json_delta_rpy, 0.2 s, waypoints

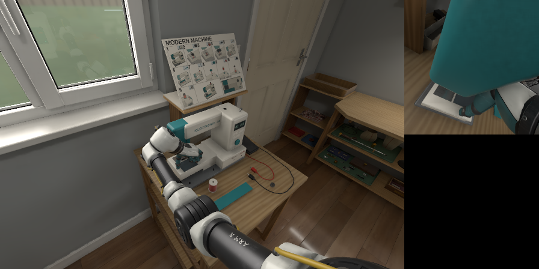R 609 -330 812, 1 -2 -100, 2 -100 2, 85, tips 15 -4 124, 24 95 126, 6 96 125, -10 41 63, -21 40 56. Base. Head -33 34. Camera 101 -51 1415, 65 -45 -61, -54 -84 4

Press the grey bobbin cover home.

{"arm": {"position": {"x": -2.1, "y": 2.4, "z": 6.4}, "grip": 0.89, "thumb": {"thumb_x": 0.0, "thumb_y": 0.1, "thumb_z": 0.0}, "index": {"index_x": -0.1, "index_y": -0.1, "index_z": 0.0}, "middle": {"middle_x": -0.1, "middle_y": 0.3, "middle_z": 0.0}, "ring": {"ring_x": -0.2, "ring_y": 0.2, "ring_z": 0.0}, "little": {"little_x": 0.6, "little_y": -0.1, "little_z": 0.3}}, "base": {"forward": 0.0, "left": 0.1, "turn_left": 0.0}, "head": {"pan": 0.2, "tilt": 0.0}}
